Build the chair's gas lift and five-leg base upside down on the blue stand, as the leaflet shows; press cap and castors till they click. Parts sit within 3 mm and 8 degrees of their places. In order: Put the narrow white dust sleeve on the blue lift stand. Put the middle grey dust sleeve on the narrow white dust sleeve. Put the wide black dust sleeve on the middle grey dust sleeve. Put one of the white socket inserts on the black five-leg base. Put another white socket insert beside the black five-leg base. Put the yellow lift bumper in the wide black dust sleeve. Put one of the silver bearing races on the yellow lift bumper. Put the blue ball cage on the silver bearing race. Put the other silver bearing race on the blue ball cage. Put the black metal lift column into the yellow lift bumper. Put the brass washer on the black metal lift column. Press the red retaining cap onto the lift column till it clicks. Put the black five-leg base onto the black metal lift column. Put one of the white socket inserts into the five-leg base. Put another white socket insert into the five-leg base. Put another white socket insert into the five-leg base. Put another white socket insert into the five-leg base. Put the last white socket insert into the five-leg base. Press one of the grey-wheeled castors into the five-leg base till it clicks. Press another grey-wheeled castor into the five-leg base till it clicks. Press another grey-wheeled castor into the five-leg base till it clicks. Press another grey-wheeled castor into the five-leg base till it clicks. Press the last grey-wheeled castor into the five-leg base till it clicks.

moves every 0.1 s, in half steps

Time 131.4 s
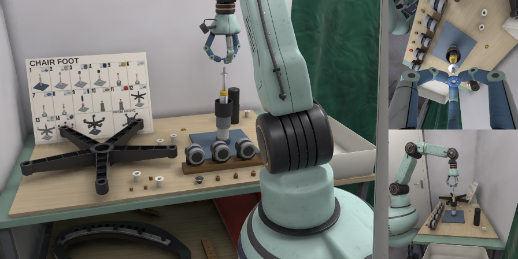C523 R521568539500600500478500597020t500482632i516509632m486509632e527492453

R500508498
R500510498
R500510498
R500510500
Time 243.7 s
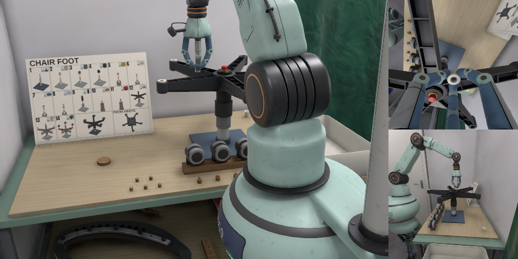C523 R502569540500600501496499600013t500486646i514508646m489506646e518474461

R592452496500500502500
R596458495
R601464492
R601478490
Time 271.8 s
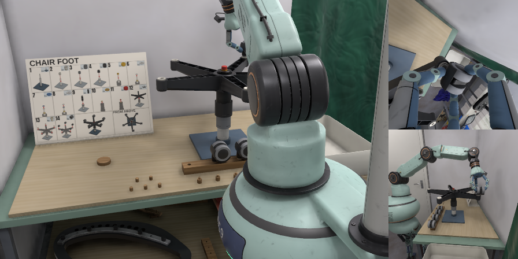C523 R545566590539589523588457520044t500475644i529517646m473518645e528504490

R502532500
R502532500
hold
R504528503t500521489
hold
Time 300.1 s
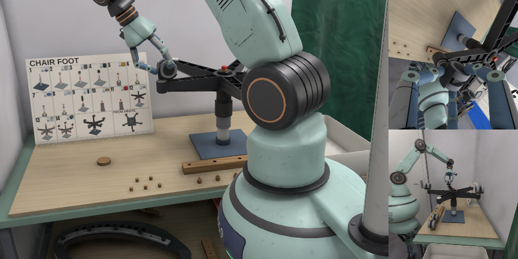C523 R474563510553584511583446517048t500472644i529516646m469516646e495474445

Ri503502500
Rt500498500i501501500m498502500
hold
Rm501500500
Rm501499500
R498498500
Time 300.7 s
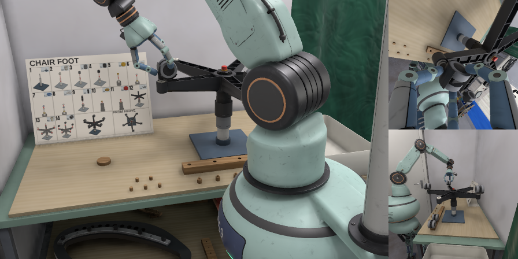C523 R475563510553584511583446517053t500470644i531518646m468517646e495474445

R487484496t500496501i501500500m500501500
R477468492m500501500
R477456492500500502500t500495501i501501500
R489452494t500496501i501501501
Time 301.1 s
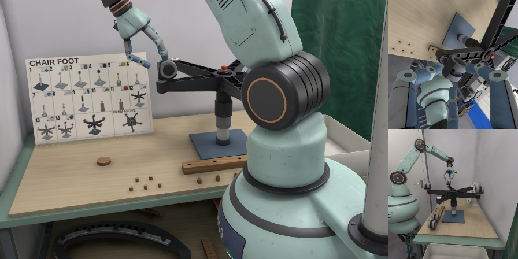C523 R470555509552585511583447517056t500465645i532518646m468518646e495474443

R517456497499500506500m499501501
R547462498496500509500t500498501i501501501
R575470501496500511500
R593482505498500512500
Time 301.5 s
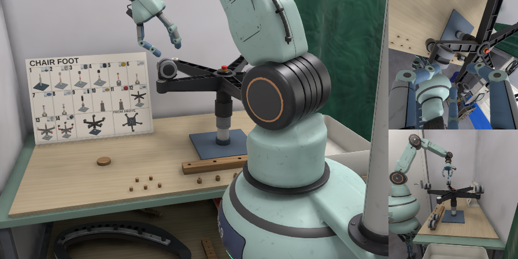C523 R482548509545589509587454518060t500463646i533519647m467519647e504467439

R601498506498500512500
R603512506496498511500
R603522506496498511500
R599530506498500510500
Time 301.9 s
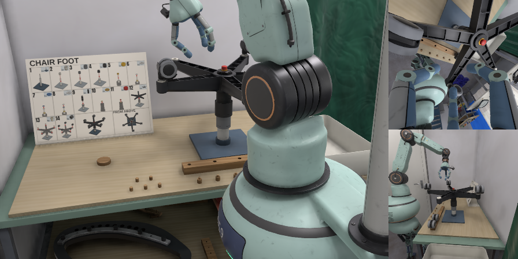C523 R504551510537593507591463520060t500463647i533519647m467519647e516461433

R599534506498500510500
R599534506498500510500
R599534506498500510500
R599538506498498510500
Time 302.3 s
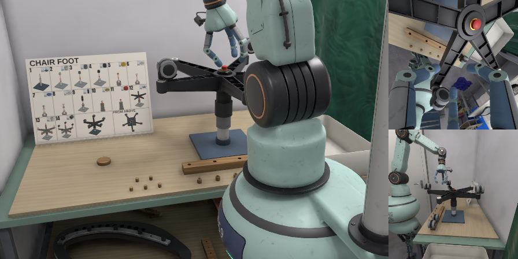C523 R526559512529596505593471521060t500463647i533519647m467519647e523460432

R595542505498498510500
R593546503498500510500
R590552498496500509500
R583560493498500510500
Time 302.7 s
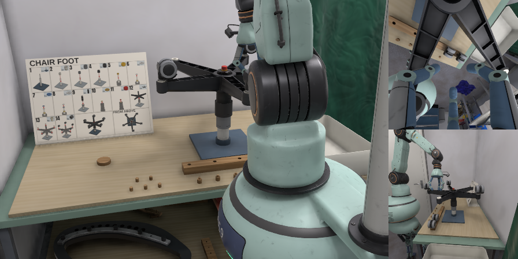C523 R546570512521598503595479522060t500463647i533519647m467519647e530460437

R570572486498500510500
R552584483498500510500
R531594485497500506500
R512598490495500503500
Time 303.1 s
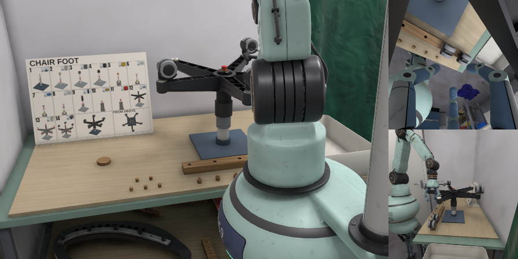C523 R556589509515599501596486522060t500463647i533519647m467519647e536464447

R497596495496500501500
R490590498494500499500
R489578502
R489566504498500500500
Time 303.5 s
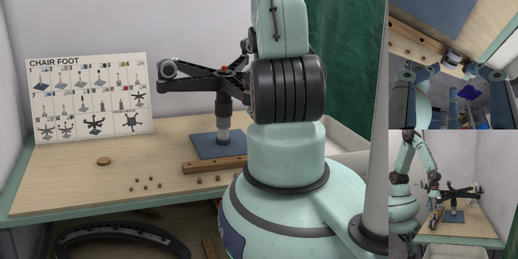C523 R554608508515599497596486522060t500463647i533519647m467519647e536472462

R492552501498500500500
R496538499
R500520500
R500506500
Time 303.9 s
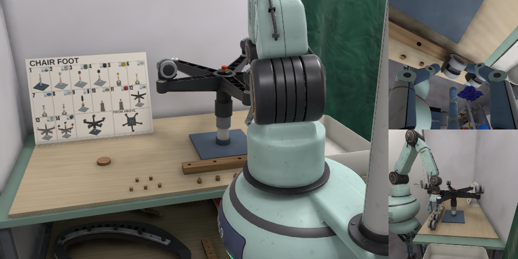C523 R554615508515599496596486523060t500463647i533519647m467519647e536477468

hold
hold
R500510500
R500524500
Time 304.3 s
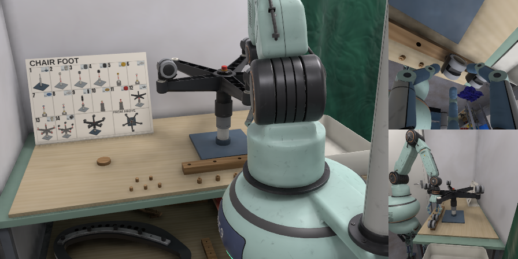C523 R554617508515599496596486522060t500463647i533519647m467519647e536478469

R500530502
R500530502
R500528500
R500524500
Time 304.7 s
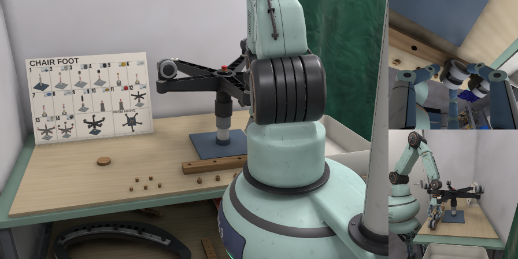C523 R554623508515599496596486522060t500463647i533519647m467519647e536482474

R500518500
R500514500
hold
hold
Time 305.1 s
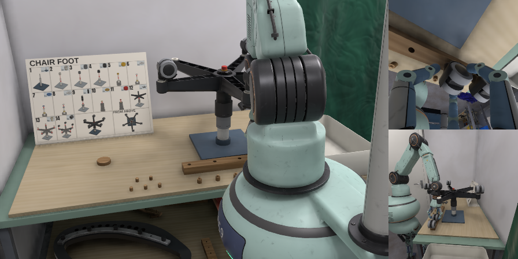C523 R554626508515599496596486522060t500463647i533519647m467519647e536484476

Rt500505500i496497500m505497500
hold
Rt500505500i495497500m505497500
Rt500505500i495498500m505497500
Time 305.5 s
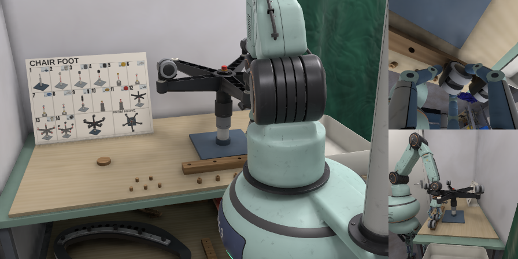C523 R554625508515599496596486522051t500468647i530516647m470516647e536484476

Rt500505500i500501500m501500500
Rt500505500
Rt500501500i497499499m504499499
Rt500507497i485492495m515492495
